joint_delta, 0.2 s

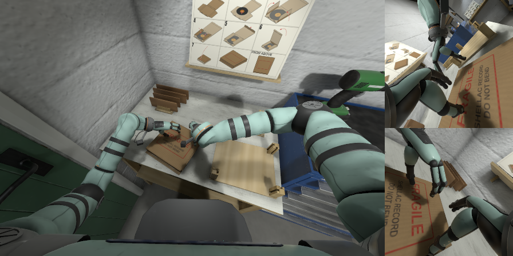R joints 77 33 -92 107 49 -81 122, 461 6 68, 9 7 -99, 97 20 10, 81, tips 12 -10 103, 18 89 104, 4 89 106. L joints 23 23 -11 94 99 -83 -39, 473 106 65, 18 -36 -92, -16 91 -38, 51, tips 13 -7 104, 18 -71 106, 3 -70 105. Torso joints 293. Base. Head 1 49. Camera 110 2 593, 60 1 -80, 2 -100 0

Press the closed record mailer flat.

R481534481542393557459500t500500500i500500500m500500499 L551514519391595460412500t500500500i499501499m500499500 B500500500
